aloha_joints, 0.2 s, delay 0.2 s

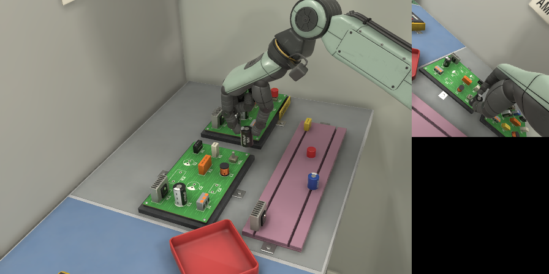R joints 14 -2 113 14 -76 -23, 540 -50 108, 0 -1 -100, 99 17 -1, 8, tips 20 37 148, 21 75 150, 8 54 76, -14 52 68. Torso joints 729. Base. Camera 217 639 603, 43 -71 -56, -87 -48 -7
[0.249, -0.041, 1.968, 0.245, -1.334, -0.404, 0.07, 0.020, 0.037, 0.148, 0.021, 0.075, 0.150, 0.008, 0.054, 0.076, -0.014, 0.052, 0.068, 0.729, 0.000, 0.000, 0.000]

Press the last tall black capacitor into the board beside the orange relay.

[0.230, 0.154, 1.737, 0.550, -1.543, -0.970, 0.00, 0.021, 0.049, 0.145, 0.023, 0.063, 0.147, 0.008, 0.054, 0.076, -0.014, 0.052, 0.068, 0.729, 0.000, 0.000, 0.000]
